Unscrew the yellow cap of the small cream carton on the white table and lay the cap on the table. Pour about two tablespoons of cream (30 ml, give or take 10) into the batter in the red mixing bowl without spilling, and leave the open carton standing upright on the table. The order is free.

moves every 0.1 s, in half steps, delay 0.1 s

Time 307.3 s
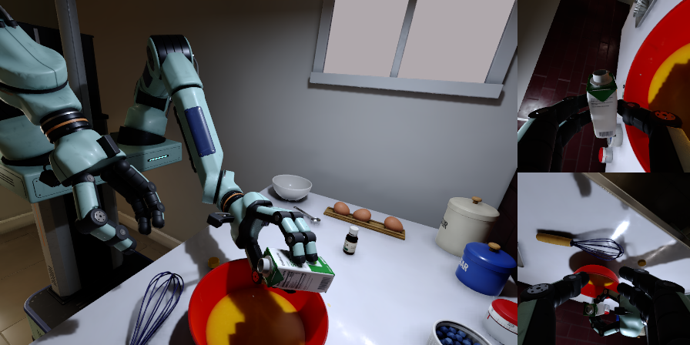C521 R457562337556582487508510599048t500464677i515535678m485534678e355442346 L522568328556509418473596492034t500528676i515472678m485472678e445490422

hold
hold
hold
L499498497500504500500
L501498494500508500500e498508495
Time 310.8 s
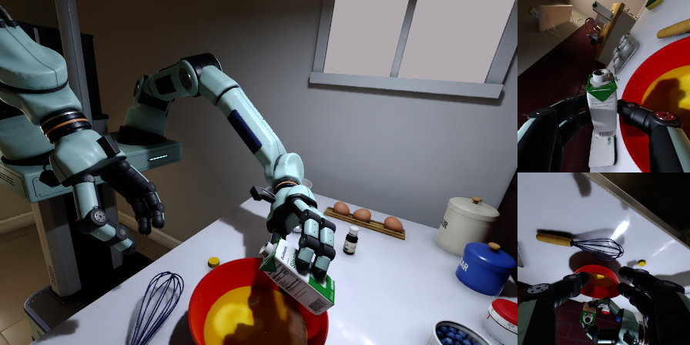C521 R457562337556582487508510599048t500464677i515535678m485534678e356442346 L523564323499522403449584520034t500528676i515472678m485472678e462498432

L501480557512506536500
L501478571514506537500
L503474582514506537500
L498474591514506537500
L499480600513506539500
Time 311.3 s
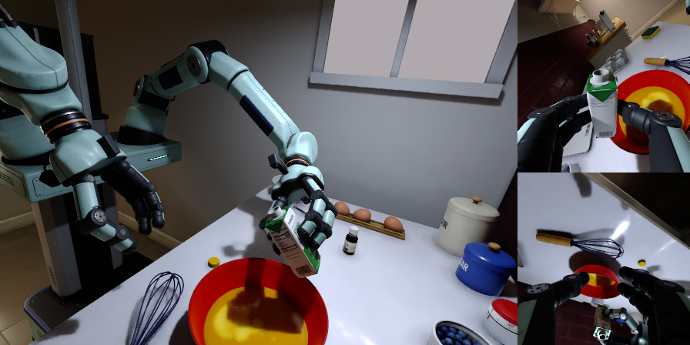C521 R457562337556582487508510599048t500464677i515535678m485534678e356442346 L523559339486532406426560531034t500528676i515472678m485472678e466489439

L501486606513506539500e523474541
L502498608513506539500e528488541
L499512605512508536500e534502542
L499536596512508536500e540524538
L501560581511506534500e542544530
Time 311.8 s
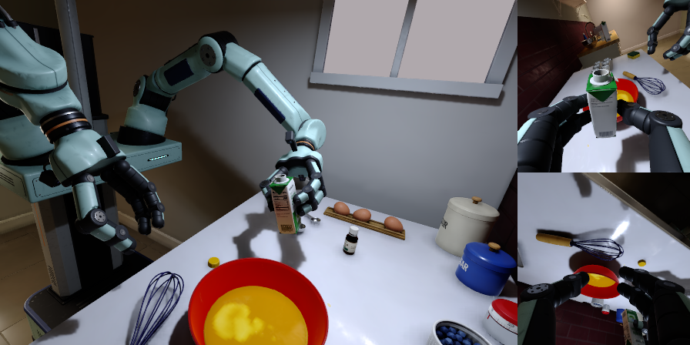C521 R457562337556582487508510599048t500464677i515535678m485534678e356442346 L522557366471536411412528539034t500528676i515472678m485472678e472482449

L501580555511506529500e540568518
L500584533508504526500e536578512
L499582517505504518500e529576509
L500572509502502510500e521568503
L500560504e513554499
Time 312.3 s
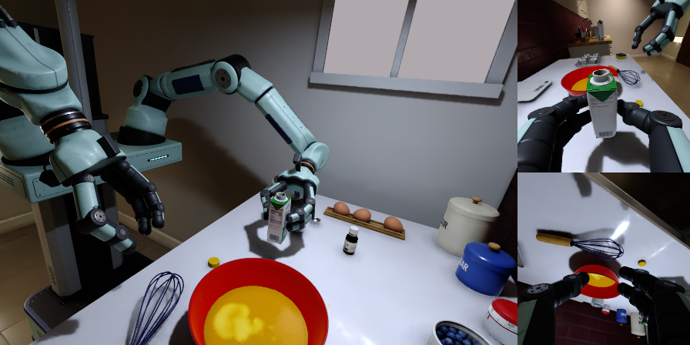C521 R457562337556582487508511599048t500464677i515535678m485534678e355442346 L522576379459535416410502544034t500528676i515472678m485472678e482498454

L499548502e509540500
L500532500e503526497
L500520500e503516499
L500510500
hold
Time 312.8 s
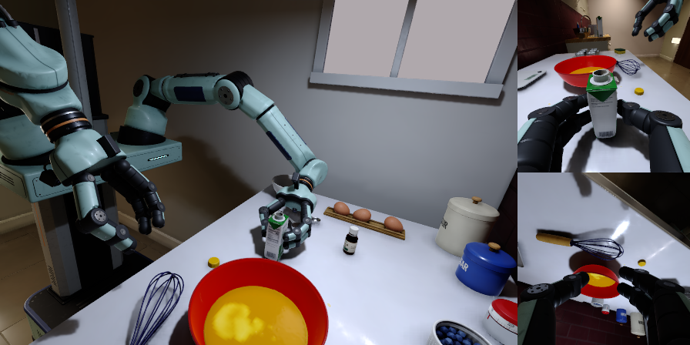C521 R457562337556582487508511599048t500464677i515535678m485534678e356442346 L522588380458534416411500545034t500528676i515472678m485472678e484508454

hold
Lt500485495i500511497m500511497
Lt500495499i500504499m500504499
Lt500501500i500499500m500499500
hold
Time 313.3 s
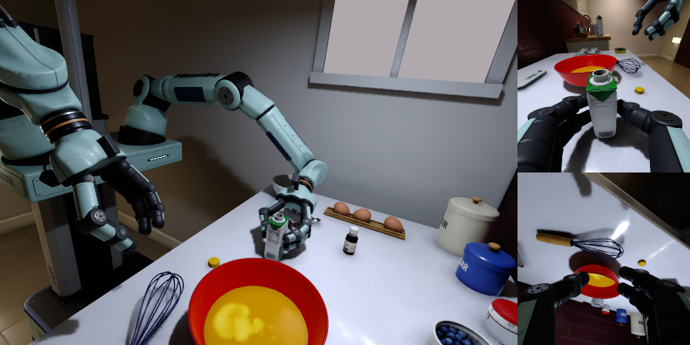C521 R457562337556582487508510599048t500464677i515535678m485534678e356442346 L522588380458534416410501545035t500529676i515471678m485472678e484508454

hold
Lt500500499i500499500m500499500
Lt500502500i500498500m500498500
Lt500507500i500493500m500493500
Lt500512500i500490500m500490500
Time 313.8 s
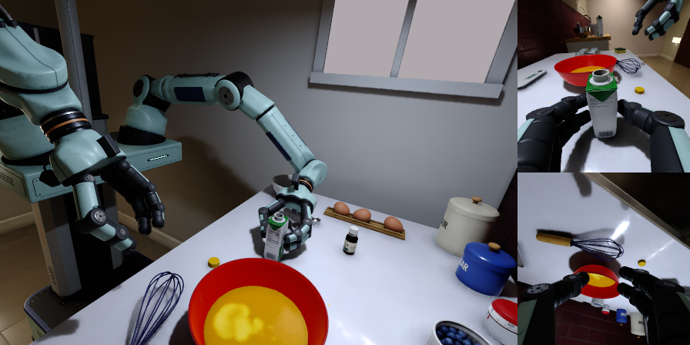C521 R457562337556582487508510599048t500464677i515535678m485534678e356442346 L522588380458534416410501545041t500532676i515469678m485469678e484508454

Lt500511500i500490500m500490500
hold
hold
L501498503
L508492517
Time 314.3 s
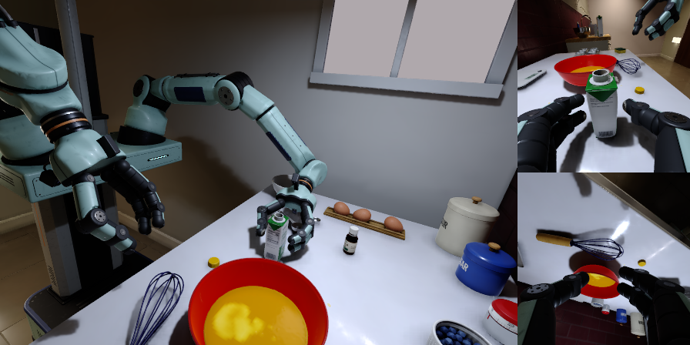C521 R457562337556582487508510599048t500464677i515535678m485534678e356442346 L522588380458534416410501545063t500544676i515458678m485458678e484508454

L518482534502498501500
L526464555510496498500
L531446567519492493500
L531428567526488490500e470396499
L527418558532486488500
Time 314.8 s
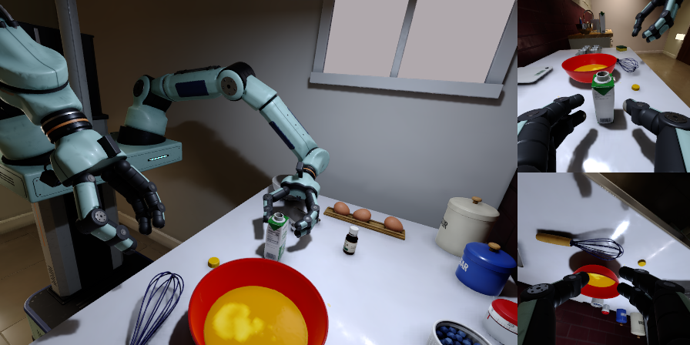C521 R457562338556582487508510599048t500464677i515535678m485534678e356442346 L527581390462541417409500541064t500544676i515458678m485458678e484498458

L521412547532486488500
L517414536532486488500
L511432525524490491500
L506452511516494494500e463460485
R500500500 L502478505510498498500
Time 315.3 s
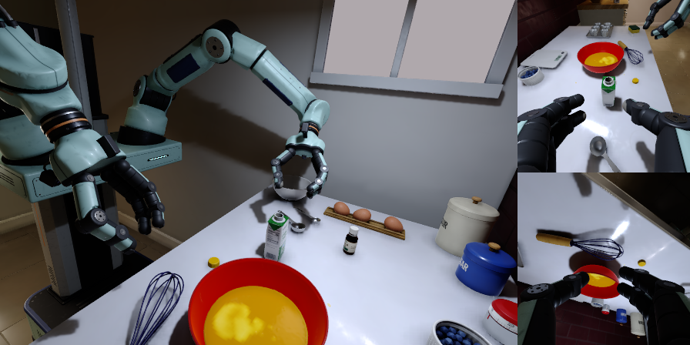C521 R457562337556582487508510599048t500464677i515535678m485534678e356442346 L533560402478565427404500529064t500544676i515458678m485458678e470471455

L502492501
hold
hold
hold
hold
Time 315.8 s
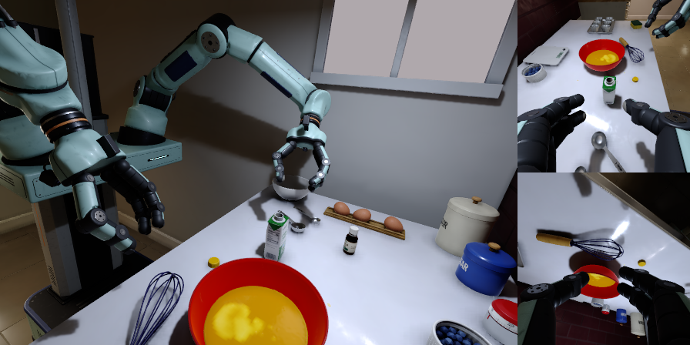C521 R457562337556582487508511599048t500464677i515535678m485534678e355442346 L533558403479567429404500528064t500544676i515458678m485458678e469471455

hold
hold
hold
hold
hold
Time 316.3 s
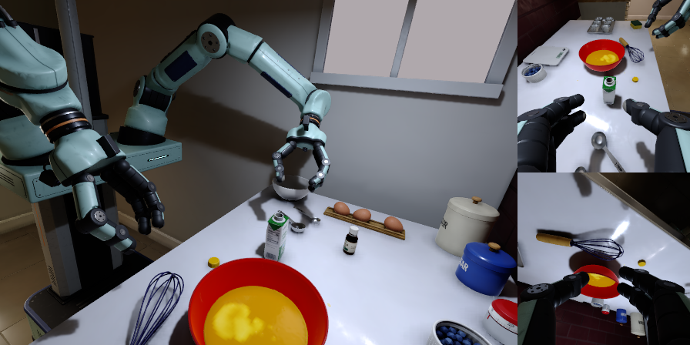C521 R457562337556582487508510599048t500464677i515535678m485534678e355442346 L533558403479567429404500528064t500544676i515458678m485458678e469471455

hold
hold
hold
hold
hold
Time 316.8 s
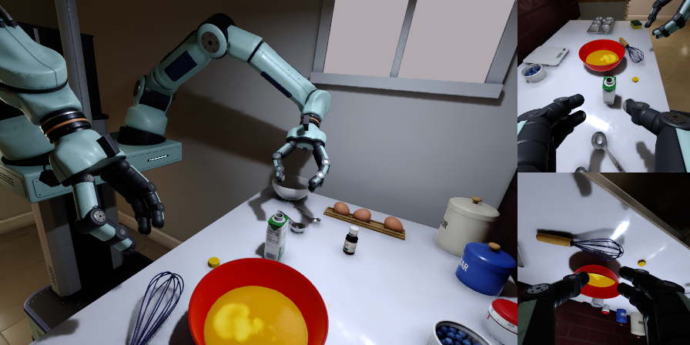C521 R457562337556582487508510599048t500464677i515535678m485534678e355442346 L533558403479567429404500528064t500544676i515458678m485458678e469471455

hold
hold
hold
hold
hold
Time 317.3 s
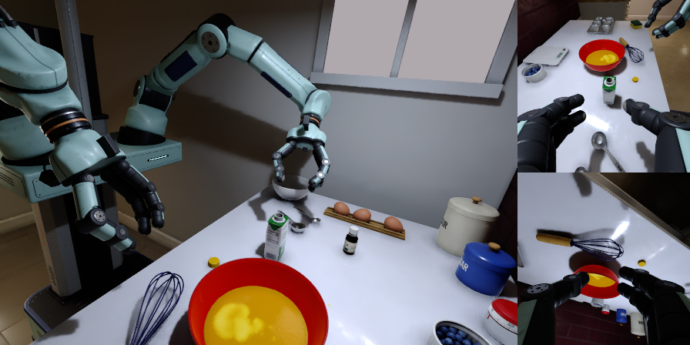C521 R457562337556582487508510599048t500464677i515535678m485534678e355442346 L533558403479567429404500528064t500544676i515458678m485458678e469471455

done
